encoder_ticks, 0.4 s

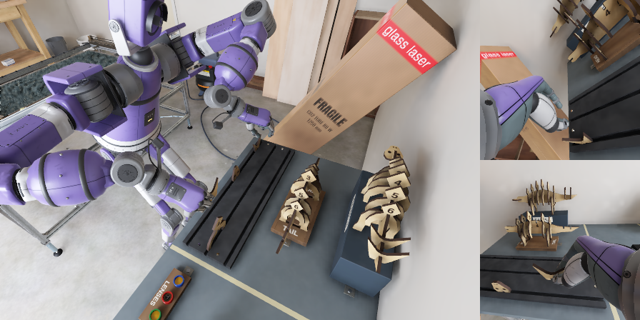R joints 127 84 -107 135 -122 38 -96, 455 -185 92, 7 58 -81, 99 -12 0, 0, tips 15 35 125, 17 52 126, 6 44 69, -10 41 62. L joints 146 23 -123 130 63 -99 119, 460 135 89, 8 37 -92, -92 -32 -21, 14, tips 15 -26 125, 15 -67 125, 7 -44 74, -10 -40 66. Torso joints 392. Base. Camera 759 -493 640, -39 60 -70, 85 52 -2
3489,3006,834,3581,665,2475,958,0,15,35,125,17,52,126,6,44,69,-10,41,62,3708,2308,650,3522,2764,918,3406,14,15,-26,125,15,-67,125,7,-44,74,-10,-40,66,392,0,0,2048

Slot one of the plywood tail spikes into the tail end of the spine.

3570,2910,842,3582,562,2669,1261,0,16,43,123,17,49,124,6,44,68,-10,41,62,3702,2335,598,3601,2719,941,3305,14,15,-26,125,15,-67,125,7,-44,74,-10,-40,66,393,0,0,2048
